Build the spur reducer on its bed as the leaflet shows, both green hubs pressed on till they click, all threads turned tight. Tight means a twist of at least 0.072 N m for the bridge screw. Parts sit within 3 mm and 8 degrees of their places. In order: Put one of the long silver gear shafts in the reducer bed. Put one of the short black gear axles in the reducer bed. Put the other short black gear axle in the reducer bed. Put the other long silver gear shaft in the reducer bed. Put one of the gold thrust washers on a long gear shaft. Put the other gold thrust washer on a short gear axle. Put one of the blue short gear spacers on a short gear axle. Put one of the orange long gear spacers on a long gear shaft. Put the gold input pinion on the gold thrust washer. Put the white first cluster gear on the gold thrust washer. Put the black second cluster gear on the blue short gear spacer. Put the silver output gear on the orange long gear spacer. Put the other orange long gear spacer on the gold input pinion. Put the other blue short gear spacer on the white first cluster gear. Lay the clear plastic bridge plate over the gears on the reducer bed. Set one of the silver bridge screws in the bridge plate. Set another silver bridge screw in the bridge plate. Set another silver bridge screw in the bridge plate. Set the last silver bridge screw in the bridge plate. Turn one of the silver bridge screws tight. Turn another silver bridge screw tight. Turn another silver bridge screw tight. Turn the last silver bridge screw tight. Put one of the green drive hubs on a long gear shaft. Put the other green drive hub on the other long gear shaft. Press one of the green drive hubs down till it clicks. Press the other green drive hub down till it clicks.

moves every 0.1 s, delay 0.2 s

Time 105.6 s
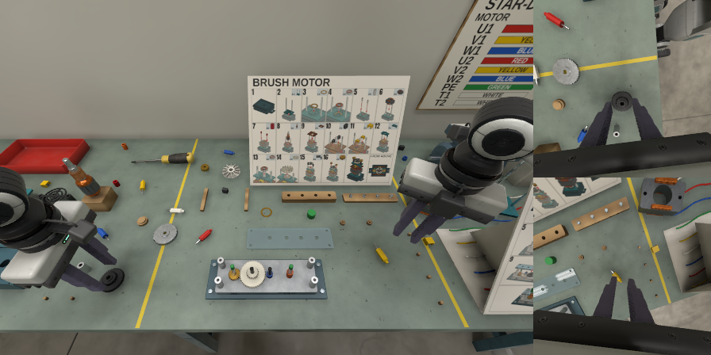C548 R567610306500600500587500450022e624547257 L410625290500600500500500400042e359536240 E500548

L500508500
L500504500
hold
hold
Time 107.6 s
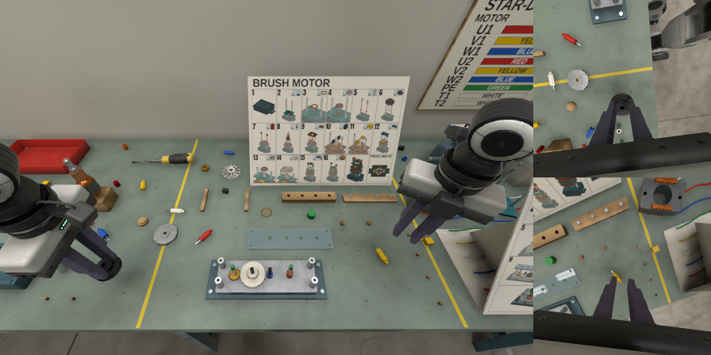C548 R567610306500600500587500450022e624547257 L416613291500600500500500400025e360533245 E500548

L561495500
L563499500
L563500501e553491552
L563501501e555492545
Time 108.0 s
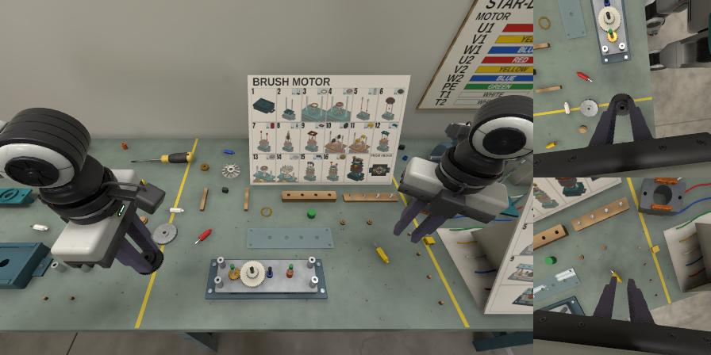C548 R567610306500600500587500450022e624547257 L444604291499600500500500400025e373524269 E500548

L563501501e559495538
L563502501e562500532
L562505502e561503525
L558510501
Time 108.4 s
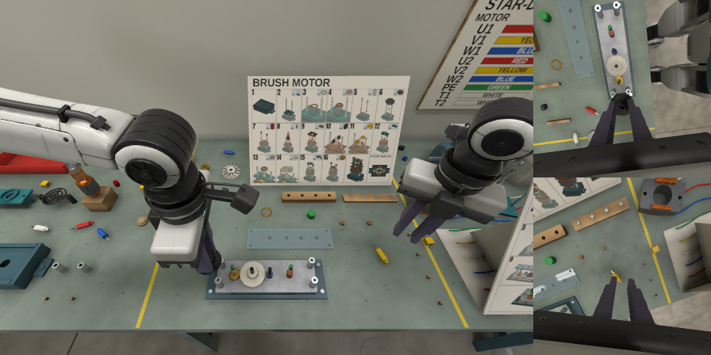C548 R567610306500600500587500450022e624547257 L471605291499600500500500400025e399521290 E500548

L541517501
L523521502
L509515502
hold
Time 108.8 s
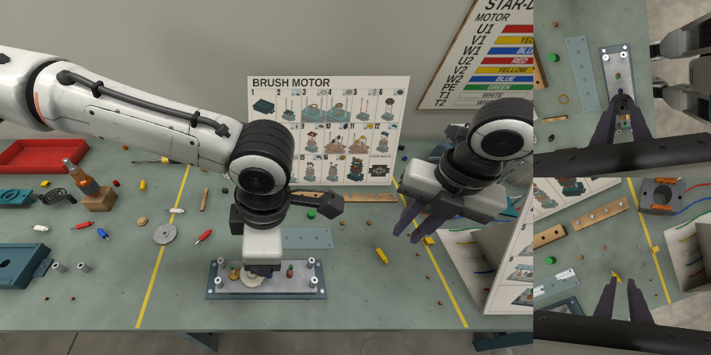C548 R567610306500600500587500450022e624547257 L494609291499600499500499400025e422523299 E500548

hold
hold
L499503500
L499506500
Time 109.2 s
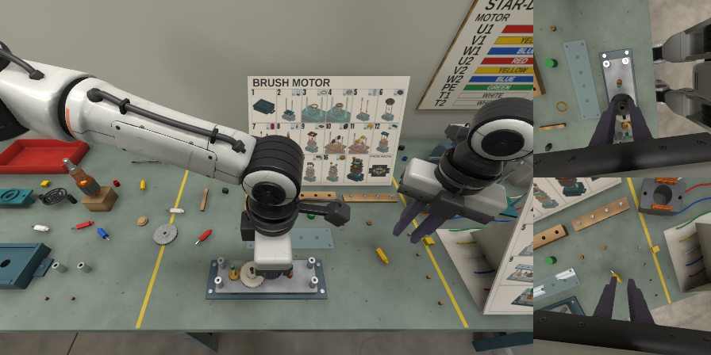C548 R567610306500600500587500450022e624547257 L497613291500600500500500400025e425526300 E500548

L500508500
L500510500
L500513500
L500514500
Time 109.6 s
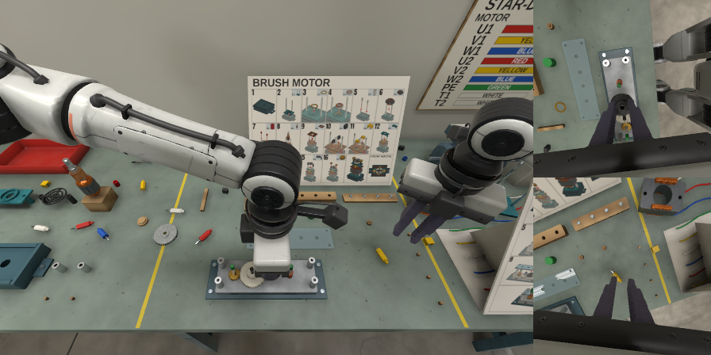C548 R567610306500600500587500450022e624547257 L497615291500600500500500400025e425527300 E500548

L500511500
L500508500
hold
hold
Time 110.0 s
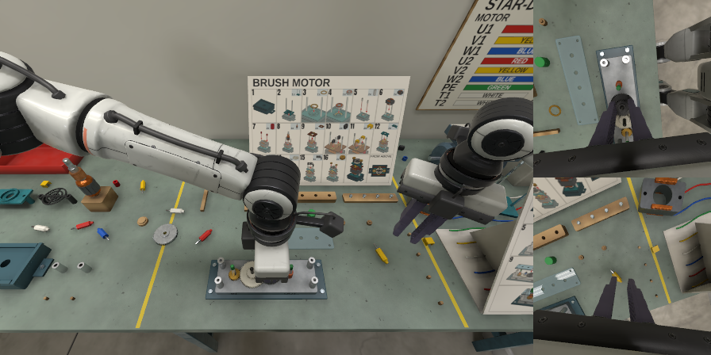C548 R567610306500600500587500450022e624547257 L497621291500600500500500400025e426531300 E500548

hold
L500501500500500500510
hold
hold
hold
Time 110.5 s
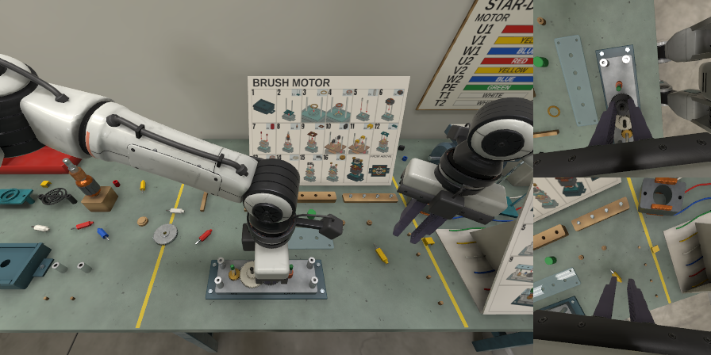C548 R567610306500600500587500450022e624547257 L497622291500600500500500400025e426531300 E500548

R498500500500500500540 L500498500
R487501501498502501540 L500487500
R472502502496505502540 L497477503500501501495e497483498
R456503503495508503540 L484478514500504504500
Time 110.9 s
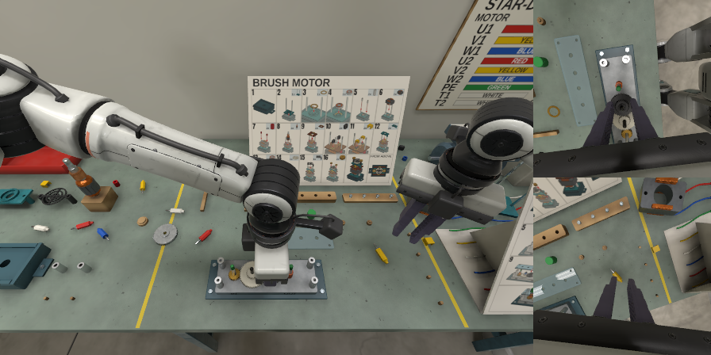C548 R567610306500600500587500450022e624547257 L497622291500600500500500400035e426531300 E500548

R444503504494509505540 L469485525500508506500
R438503504493510506523 L457494535500510508500
R436503504493510506500 L450501541501511509500
R437504504493510506500e462510531 L448502543502512510500e478495493
